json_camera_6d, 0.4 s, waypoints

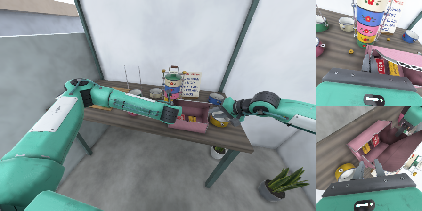R 295 43 562, -38 23 90, -74 -66 -14, 32. L 87 15 657, 19 -10 98, 98 11 -18, 2. Base. Camera 537, 0 -80 -60
{"right": {"position": [0.295, 0.043, 0.562], "rotation": [-0.561, 0.714, -0.419, -0.736, -0.662, -0.143], "gripper": 0.032}, "left": {"position": [0.087, 0.015, 0.657], "rotation": [0.090, -0.989, -0.116, 0.977, 0.110, -0.181], "gripper": 0.002}, "base": [0.000, 0.000, 0.000]}

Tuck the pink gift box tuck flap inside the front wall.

{"right": {"position": [0.309, 0.035, 0.553], "rotation": [-0.571, 0.434, -0.697, -0.464, -0.871, -0.162], "gripper": 0.033}, "left": {"position": [0.086, 0.017, 0.658], "rotation": [0.093, -0.991, -0.101, 0.977, 0.110, -0.183], "gripper": 0.000}, "base": [0.000, 0.000, 0.000]}
